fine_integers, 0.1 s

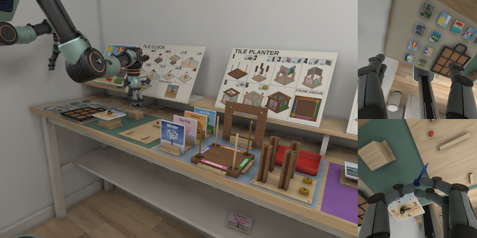R 469 -357 915, 1 -1 -100, -66 -75 0, 2, tips 0 -12 130, 12 12 131, -12 1 128. L 625 160 1045, 0 0 -100, 0 -100 0, 126, tips 0 75 145, 12 -74 147, -12 -74 147. Base. Camera -519 -833 1207, 92 24 -31, 26 -96 4
46886,-35693,91503,29374,-11027,211,168,0,-1249,12959,1151,1193,13106,-1152,64,12825,62503,15999,104485,-31402,-7,46,12610,0,7515,14544,1152,-7410,14652,-1151,-7410,14652,0,0,0

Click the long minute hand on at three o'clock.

44359,-30413,92629,30932,-5773,86,0,0,-804,12620,1152,546,12791,-1151,104,12818,62503,16010,104492,-31404,-8,31,12610,0,7516,14543,1152,-7410,14652,-1151,-7410,14652,5,7,-1
